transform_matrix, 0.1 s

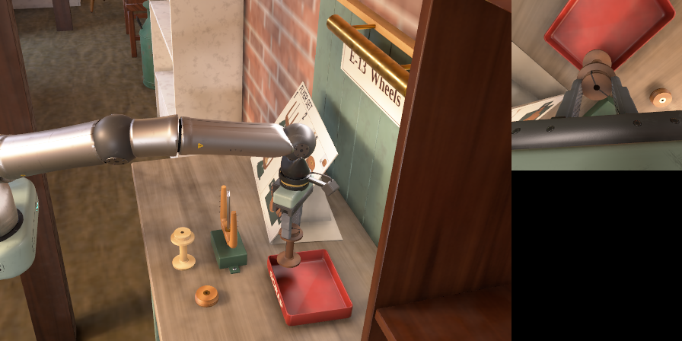R 718 -224 146, 0 0 -100, -69 -72 0, 38. Camera 349 -1200 957, 23 81 -54, 97 -26 3
matrix: 0.720 -0.694 0.003 0.718 -0.694 -0.720 0.001 -0.224 0.001 -0.003 -1.000 0.146; gripper: 0.038

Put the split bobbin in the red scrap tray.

matrix: 0.720 -0.694 0.003 0.718 -0.694 -0.720 0.001 -0.224 0.001 -0.003 -1.000 0.138; gripper: 0.025
